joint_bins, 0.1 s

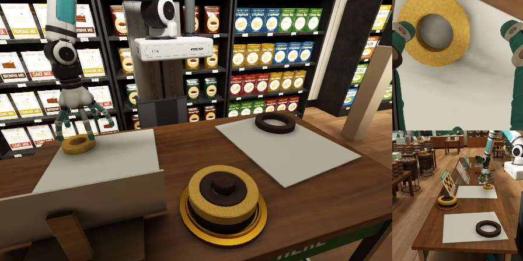R joints 57 39 121 1 19 -110, 292 -355 108, 0 1 -100, 62 78 1, 156, tips 0 -86 147, 82 -27 147, 51 70 147, -51 69 147, -82 -27 147. Torso joints 873. Base. Camera 1014 -206 431, -82 32 -48, 37 93 -1

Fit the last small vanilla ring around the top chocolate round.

135 132 124 128 128 121 252 128 128 128 128 128 128 128 128 128 128 128 128 128 128 128 128 128 128 128
